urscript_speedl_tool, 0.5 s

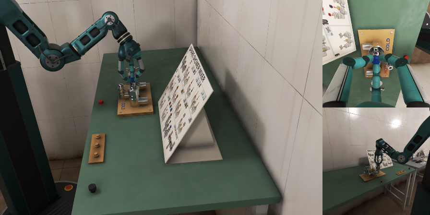R -146 549 1201, 1 100 0, -90 1 44, 14, tips 0 -16 151, 13 8 152, -12 7 151. Base. Camera 1544, -2 50 87, 100 5 0

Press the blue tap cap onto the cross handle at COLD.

speedl(in_tool([0.000, 0.000, 0.002, 0.00, 0.00, 0.00]), a=5)
rq_move(203)
set_thumb([0.000, -0.072, 0.034])
set_index([0.080, 0.051, 0.054])
set_middle([-0.079, 0.048, 0.052])
set_base([0.000, 0.000, 0.000])
